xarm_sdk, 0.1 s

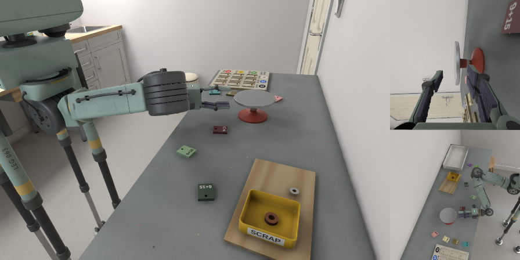R 547 433 86, 86 50 -5, -4 -2 -100, 53. Camera 891 -302 452, -47 71 -53, 85 53 -5
arm.set_servo_cartesian([546.9, 432.5, 85.8, -92.8, 0.1, -59.9])
arm.set_gripper_position(373)

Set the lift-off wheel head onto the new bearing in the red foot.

arm.set_servo_cartesian([544.7, 431.4, 115.5, -101.4, 0.0, -60.2])
arm.set_gripper_position(519)
